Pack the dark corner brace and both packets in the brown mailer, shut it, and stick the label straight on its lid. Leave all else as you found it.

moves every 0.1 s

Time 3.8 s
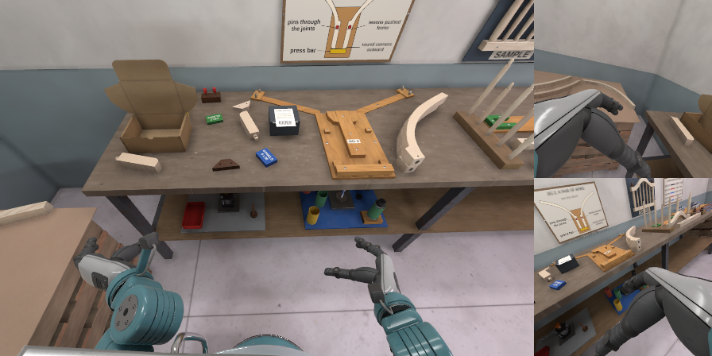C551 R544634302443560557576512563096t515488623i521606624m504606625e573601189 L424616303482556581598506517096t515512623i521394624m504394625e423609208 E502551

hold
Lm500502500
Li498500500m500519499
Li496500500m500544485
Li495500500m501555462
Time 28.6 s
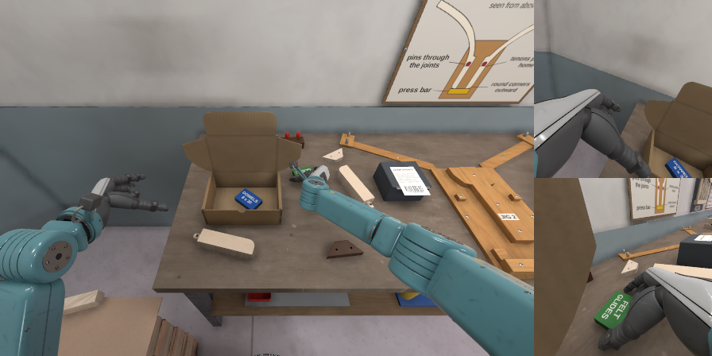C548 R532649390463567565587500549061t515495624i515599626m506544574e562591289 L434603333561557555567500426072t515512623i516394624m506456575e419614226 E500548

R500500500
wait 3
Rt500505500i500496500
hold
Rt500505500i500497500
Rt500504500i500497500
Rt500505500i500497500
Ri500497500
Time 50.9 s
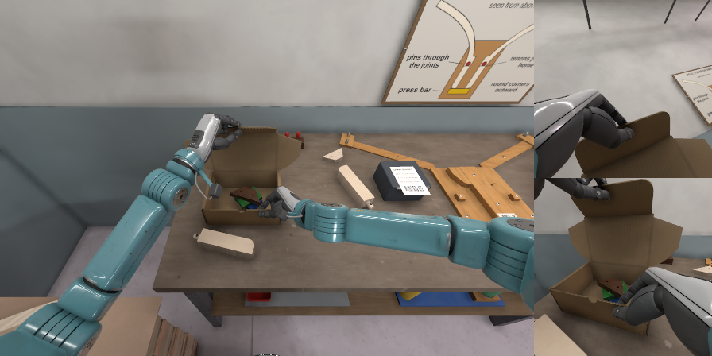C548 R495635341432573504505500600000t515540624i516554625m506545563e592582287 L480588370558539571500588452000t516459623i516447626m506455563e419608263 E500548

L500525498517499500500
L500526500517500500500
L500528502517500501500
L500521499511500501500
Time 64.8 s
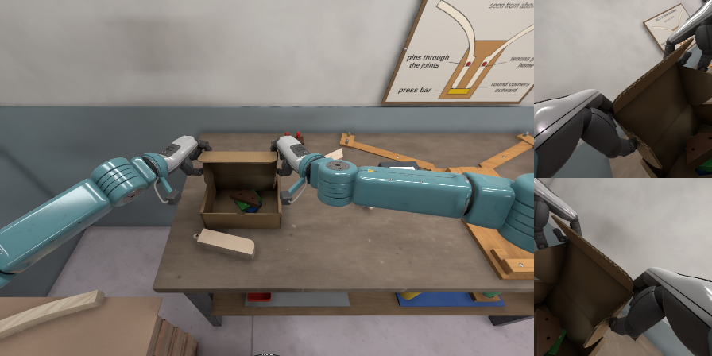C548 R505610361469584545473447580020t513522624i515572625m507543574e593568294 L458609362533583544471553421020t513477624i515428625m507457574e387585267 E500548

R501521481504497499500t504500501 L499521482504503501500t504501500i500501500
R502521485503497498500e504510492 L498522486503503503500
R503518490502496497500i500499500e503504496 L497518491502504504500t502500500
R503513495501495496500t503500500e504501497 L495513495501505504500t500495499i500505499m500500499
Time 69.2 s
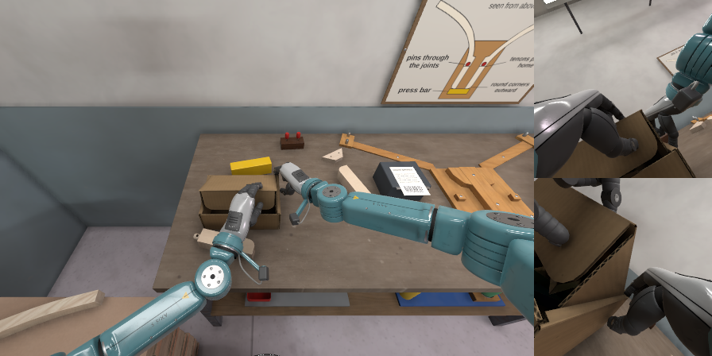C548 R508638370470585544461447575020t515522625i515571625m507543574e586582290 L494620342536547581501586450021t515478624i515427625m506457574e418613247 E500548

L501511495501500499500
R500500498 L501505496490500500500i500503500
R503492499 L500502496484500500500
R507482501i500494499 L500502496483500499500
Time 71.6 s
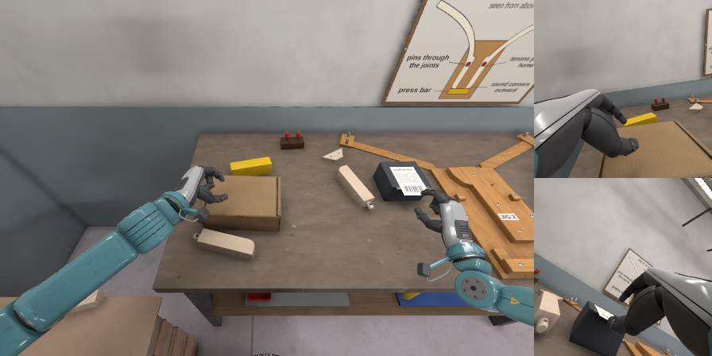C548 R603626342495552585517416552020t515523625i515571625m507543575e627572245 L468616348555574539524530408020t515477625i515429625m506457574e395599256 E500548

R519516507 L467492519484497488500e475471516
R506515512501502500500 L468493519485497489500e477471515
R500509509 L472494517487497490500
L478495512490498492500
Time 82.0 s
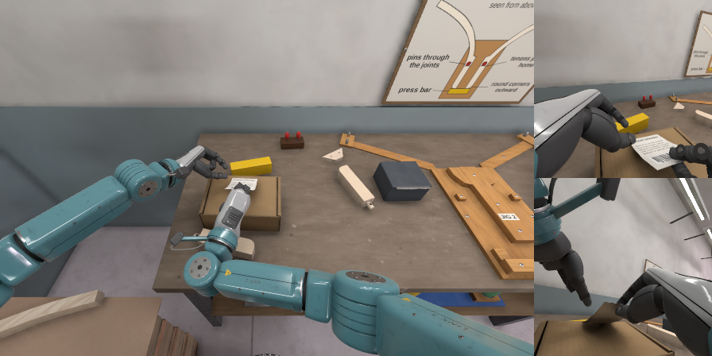C548 R480619346500549587554426541000t512545623i516553625m507545563e535599275 L470618364570570514502518402006t515468625i516438625m506457574e393586273 E500548

R500518492 L527510512508514503500
R500514495e497499498 L524511511507513502500
R500509497e498497501 L519512510506510502500
R500505499 L512515506504506501500
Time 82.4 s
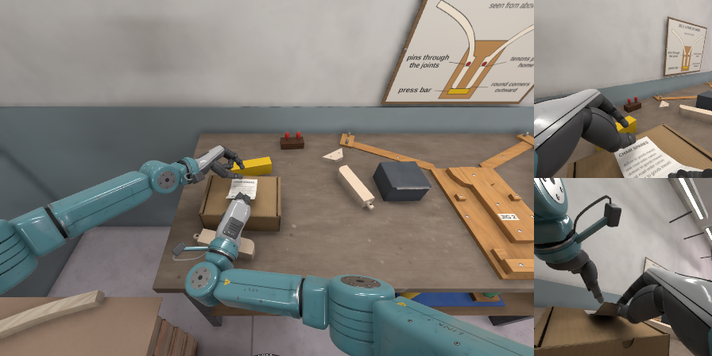C548 R480625344500549587554426541000t512545623i516553625m507545563e534600273 L479624369570571509485527405006t515468625i516438625m506457574e399581284 E500548

L506517503502503500500
L502515501501501500500
L501511499
hold
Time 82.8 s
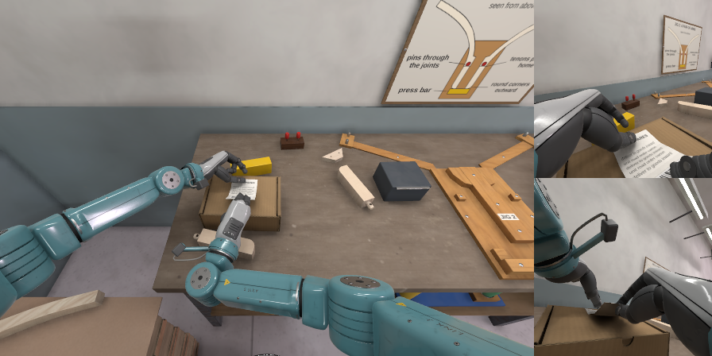C548 R480625344500549587554427542000t512545623i516553625m507545563e533600273 L480629369570570509484529406005t517467624i516438625m506457574e404584284 E500548

hold
Lt497503500
hold
Rt506506498i501493497 Lt496504500
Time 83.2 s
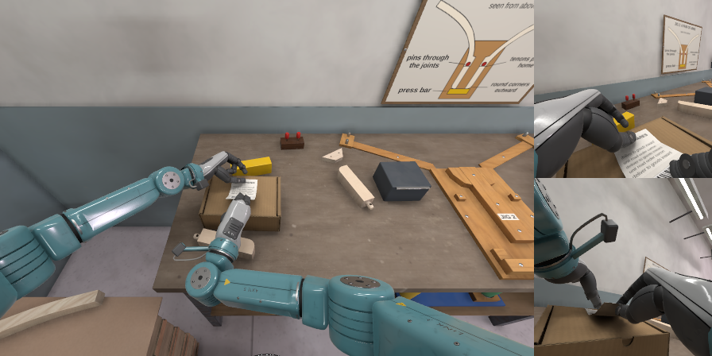C548 R480625344500549587554427542000t512545623i516553625m507545563e533600273 L480629369570570509484529406005t517467624i516438625m506457574e404585284 E500548

Rt501501500i500498500 L500502500
Rt500499500i500501500 Lt496504500
Rt501498500i500501500 Lt495504501
Rt501498500i500502500
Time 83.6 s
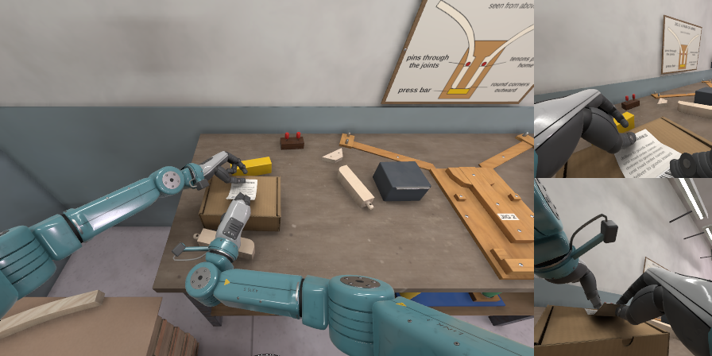C548 R480625344500549587554427542000t511543623i516555625m507545563e533600273 L480629369570570509484529406006t517468624i516438625m506457574e404585284 E500548

Rt501497500i500503500 Lt494504501
Rt502491501i499507500m500500502
Rt503489501i499505500m500497504
Rt505488501m500499507 Lt494505501
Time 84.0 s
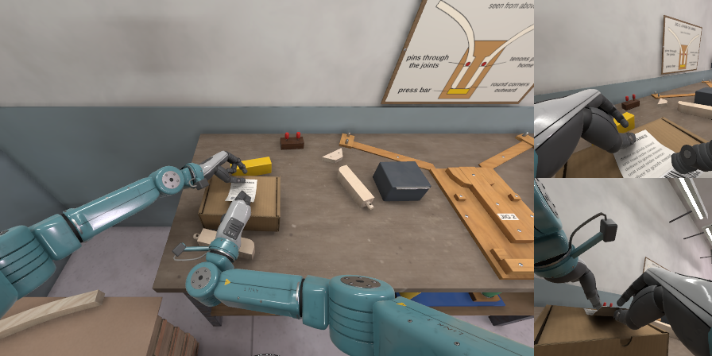C548 R480625344500549587554427542001t512536623i516560625m507543566e533600273 L480628369570570509484529406005t516468624i516438625m506457574e404585284 E500548

Rt506490501m500500504 Lt494505501
Rt506492501m500500503
Rt505494502m499500502
R498500499 Lt495505501
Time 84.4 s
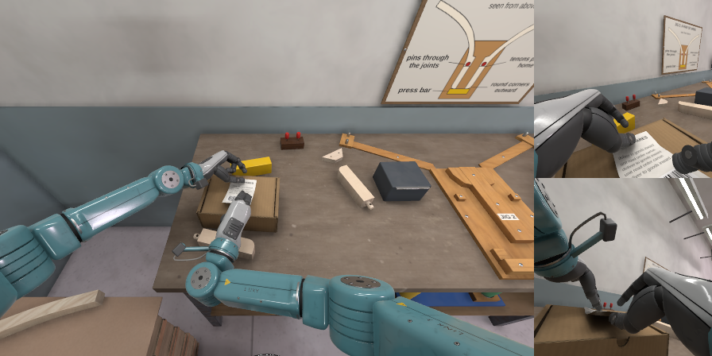C548 R480625344500549587554427542010t517527625i516561625m506543570e534600273 L480628369570570509484529406006t515468624i516438625m506457574e404585284 E500548

R499500499t503499501m500500502
Rt502501500m500500502
R500500499t501502500m500500502 Lt495505500
Rt500503500m500500502
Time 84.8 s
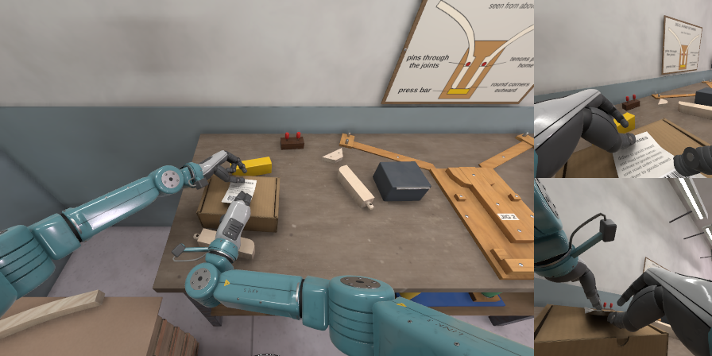C548 R480625344500549587554427542009t518528625i516561625m506543572e533600273 L480628369570570509484529406006t515468624i516438625m506457574e404584284 E500548

R500500499t499503500 Lt495506500
Rt498503500m500501502
R500500499t498503499m500501501
Rt497503499 Lt495505501
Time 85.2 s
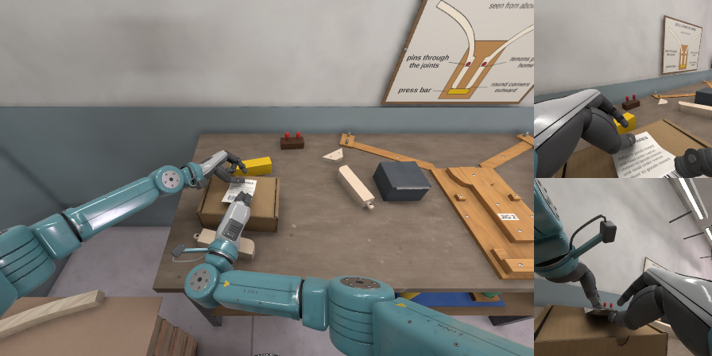C548 R480625343500549587554427542007t518530625i515561625m506544574e533600273 L480628369571570509484529406007t515469624i516438625m506457574e404585284 E500548

R501500499t497503499
R501500498
hold
R500501499
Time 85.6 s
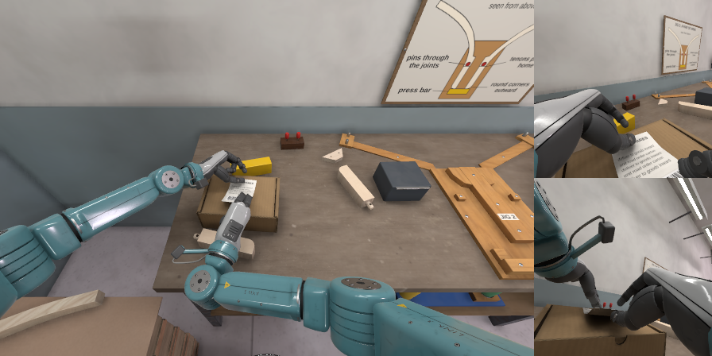C548 R480625343500549587554427542005t515533624i515561625m506544574e534600273 L480628369570570509484529406007t515469624i516438625m506457574e404585284 E500548

R500501499
R500500498
Lt496505501
hold
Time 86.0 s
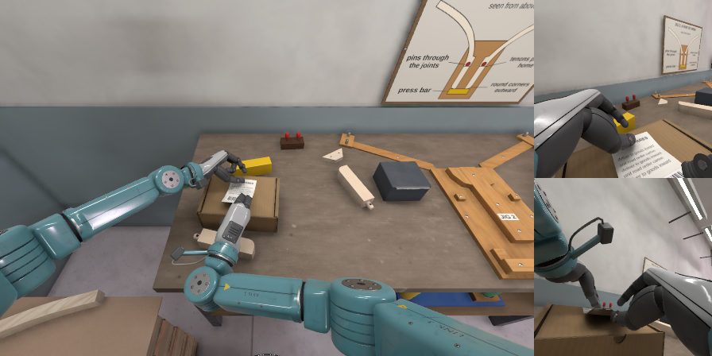C548 R480625342500549587554427542005t515533624i515561625m506544574e534601272 L480628370570570509484529406007t515469624i516438625m506457574e404585284 E500548

hold
hold
hold
R500501501
hold
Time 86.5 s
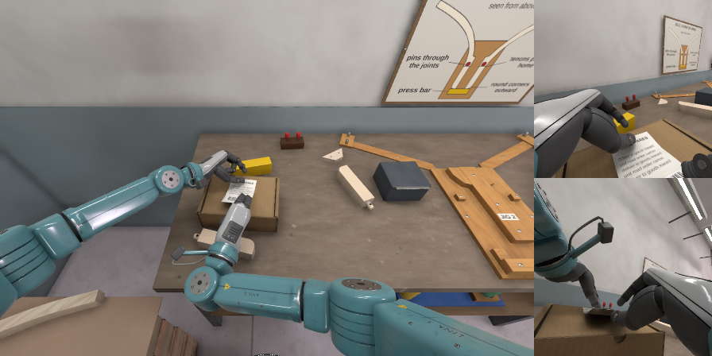C548 R480625342500549587554427542005t515533624i515561625m506544574e534601272 L480628370570570509484529406007t515469624i516438625m506457574e404585284 E500548

hold
Lt496506502
hold
R500500500
R500500499
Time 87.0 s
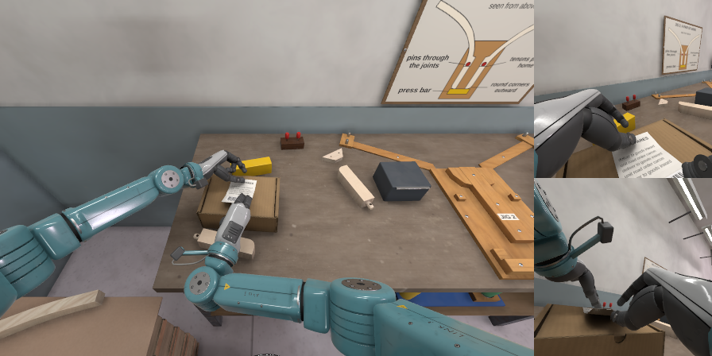C548 R480625342500549587554427542005t515533624i515561625m506544574e534601272 L480628370570570510484529406006t515469625i516438625m506457574e404584284 E500548

hold
R500501500 Lt496506500
R500501500
R500500499
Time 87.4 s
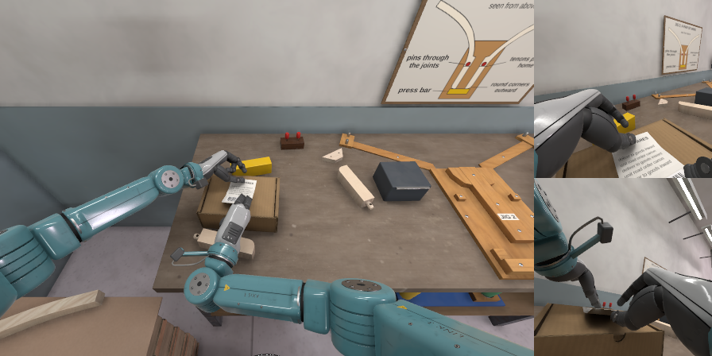C548 R480625342500549587554427542005t515533624i515561625m506544574e534601272 L480628370570570509484529406007t515469625i516438625m506457574e404584284 E500548

R500500499
R500501499
hold
R500500500
hold
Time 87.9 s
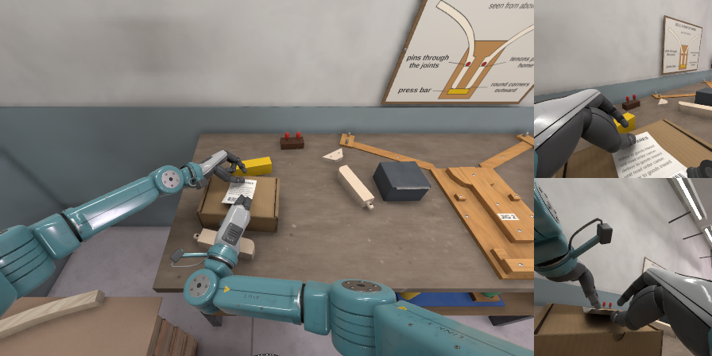C548 R480625341500549587554427542005t515533624i515561625m506544574e534601272 L480628370570570509484529406007t515469625i516438625m506457574e404584284 E500548

hold
R498501502499499492500
R496501502498498485500
R495502502498498483500e496494506
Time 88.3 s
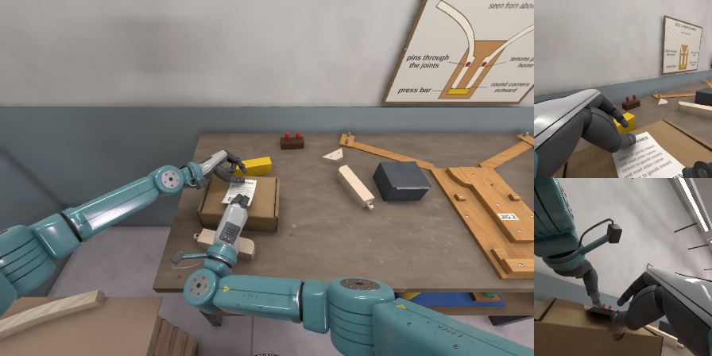C548 R479625341505550586542421544005t515533624i515561625m506544574e534600272 L480628370570570509484529406007t515469625i516438625m506457574e404584284 E500548

R496502503499499483500e495493507 Lt495505500
R497500506499499487500e495494505
R498499508499499492500e497496504
R499500507
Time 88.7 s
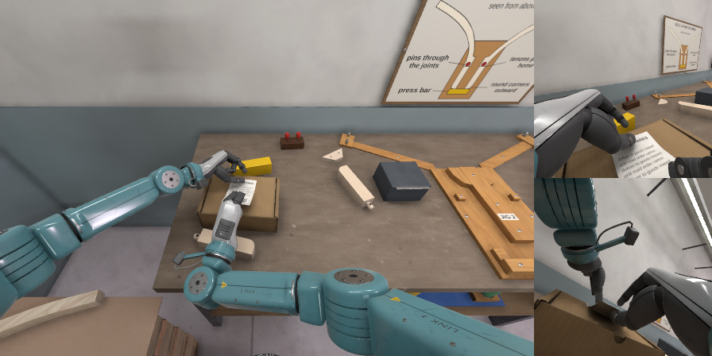C548 R478625344512550586528415545005t515533624i515561625m506544574e532598275 L480628370570570509484529406007t515469624i516438625m506457574e404585284 E500548

R500501503499500499500
hold
hold
Rt500502500i500497500
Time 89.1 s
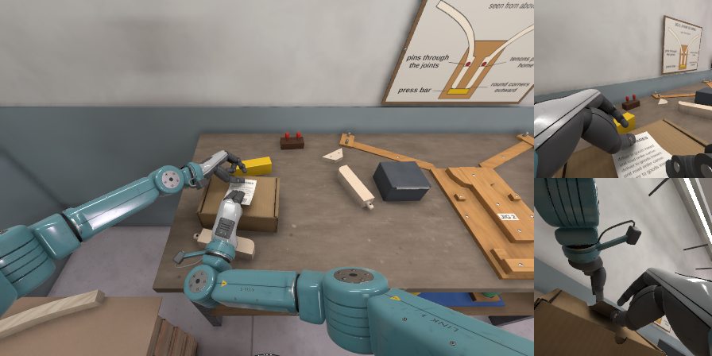C548 R478626344512550586528415546005t515533624i515561625m506544574e532598275 L480628369570570509484529406007t515469624i516438625m506457574e404585284 E500548

Rt500505500i500495500
hold
Rt500505500i501494500
Rt500504500i501495500 Lt496506501
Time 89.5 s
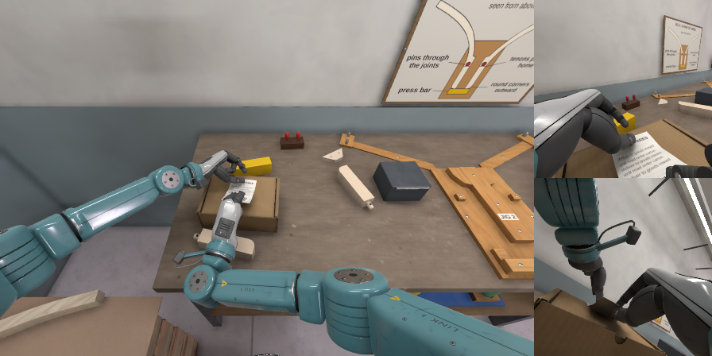C548 R478626344512550586528415546000t515538624i516555626m506544574e532598275 L480628369570570509484529406007t515469624i516438625m506457574e404585284 E500548

Rt500504500i501495500
Rt500505500
Rt501506498i501492497m500500499
Rt501513495i502485494m500500497
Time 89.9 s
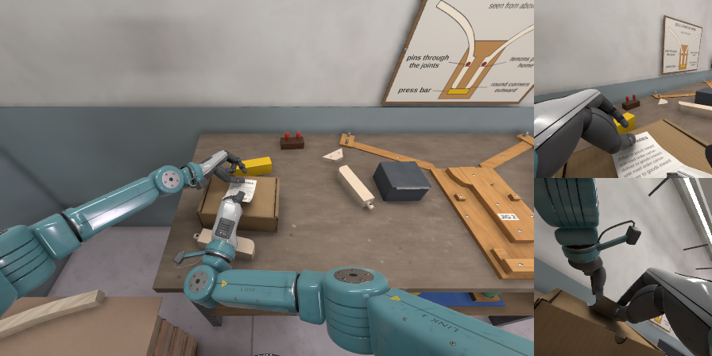C548 R478626344512550586528415546000t515539625i517551625m506544574e532598275 L480628370570570509484529406007t515469624i516438625m506457574e404585284 E500548

R501500500500498500500t502520491i503481491
R503500500500496500500m500500497e512505500
R504500500500496500500t503525490i504481491m500500497e514507499
R504501499500496500500t502523491m500500497e514507499
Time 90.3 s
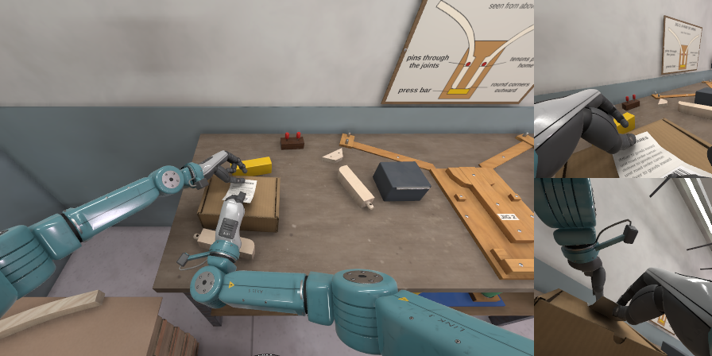C548 R479625344508550586526415547000t515541624i517550625m506544570e535599275 L480628369571570509484529406007t516469624i516438625m506457574e404584284 E500548

R504500500500495500500t502522492m500500497e514505501 Lt495505501
R504500501500496500500t502515495i503484494m500500497e513502502
R503500500500498500500t502510497i502489496m500500497
Rm500500497
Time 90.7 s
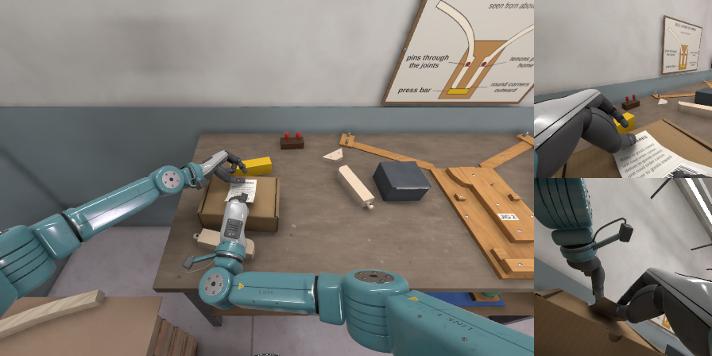C548 R480625344504550586523415548000t515541625i517551625m507544566e540601276 L480628369571570509484529406007t516469624i516438625m506457574e404585284 E500548

Rt502511496m500500497
R500501501m500501498 Lt494505501
hold
Rt501509497i501492497
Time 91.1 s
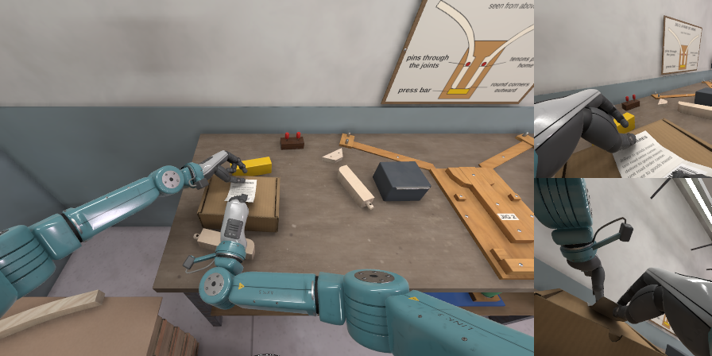C548 R480626344504550586523415548000t515541625i517551625m507545563e540601276 L480628369571570509484529406007t516469625i516438625m506457574e404585284 E500548

Rt500503499i500497499 Lt494505501
Rt500499500i500501500m500499501
Rt500498500i500501500
Rt500498500i500502500 Lt494504500
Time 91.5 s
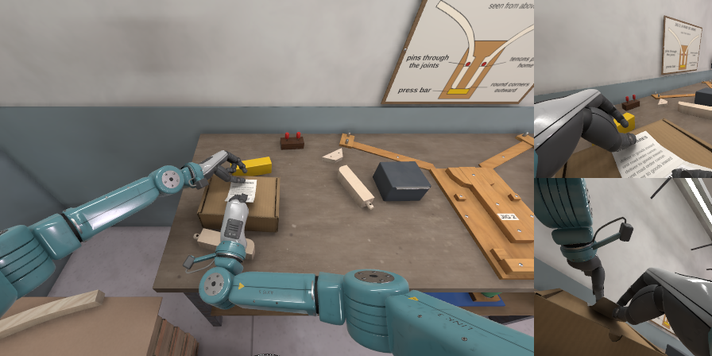C548 R480626344504550586523415548000t514539625i517552626m507544564e540601276 L480628369571570509484529406007t516469625i516438625m506457574e404585284 E500548

Rt500498500i500502500
Rt500494500i499506500m500500501
Rt501491500i499509500m500498503
Rt501491499i499507500m500499507
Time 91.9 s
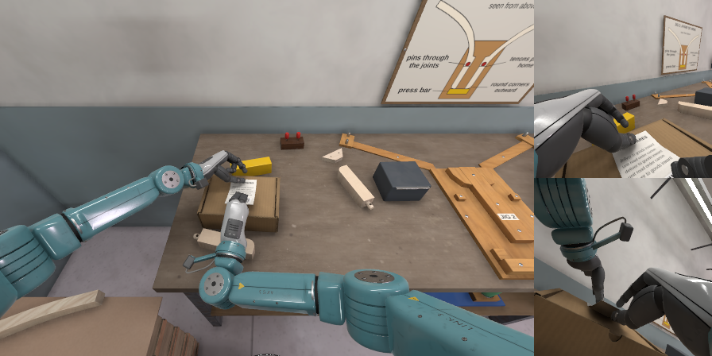C548 R480626344505550586523415548004t514532625i516559625m507543567e540601276 L480628369571570509484529406007t516469625i516438625m506457574e404585284 E500548

Rm500500506
Rt502496499m500500504
Rm500500502 Lt493504500
Rt503500500m500500502
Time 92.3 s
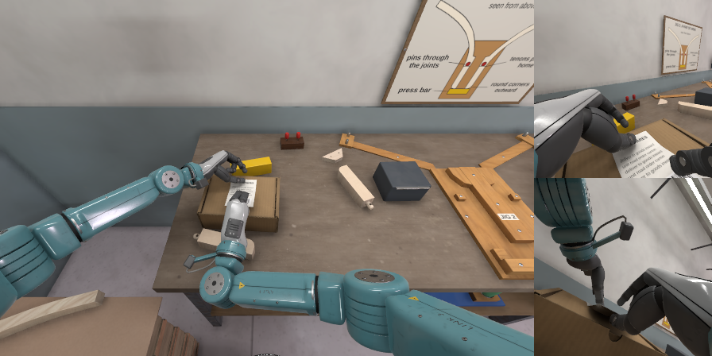C548 R481626344505550586523415548010t514528624i516561625m507543572e540601276 L480628369571570509484529406007t515469625i516438625m506457574e404584284 E500548

R498499498
Rt503502501m500501502
R499500498t502502501
Rt501503501
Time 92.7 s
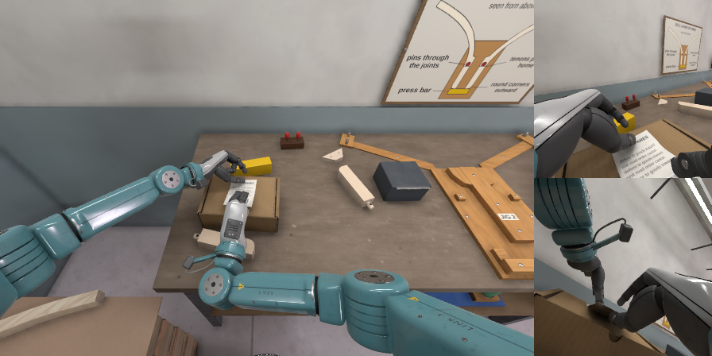C548 R480626343504550586523415548008t517529625i516561625m507543574e540601275 L480628369571570509484529406007t515469624i516438625m506457574e404585284 E500548

R500501499t500503500
Rt499502500
R500500499t499502500
R500500499
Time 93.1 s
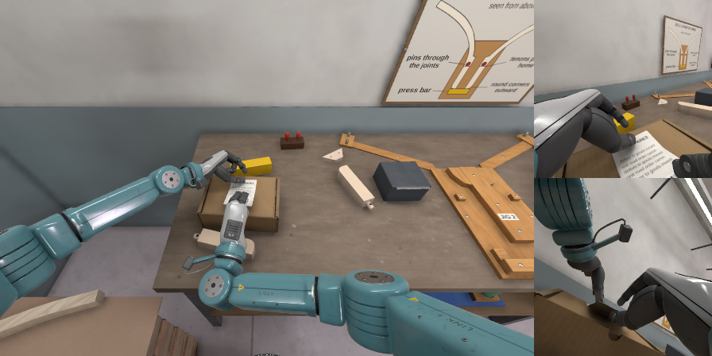C548 R480626343504550586523415548006t517532625i516561625m507544574e540601275 L480628369571570509484529406007t515469624i516438625m506457574e404585284 E500548

R500500499t498501499
R500500499e501503496
R500500498e501505494
Re501504494 Lt494504500
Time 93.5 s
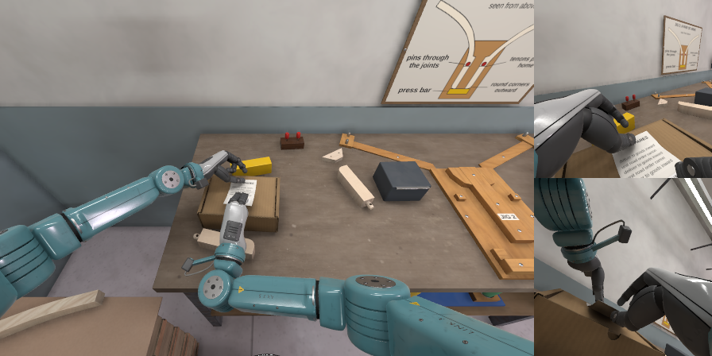C548 R480625342504550586523415548005t515532624i516561625m507544574e541602274 L480628369571570509484529406007t515469624i516438625m506457574e404584285 E500548

R500500499
R500501499
R500501499
hold
hold
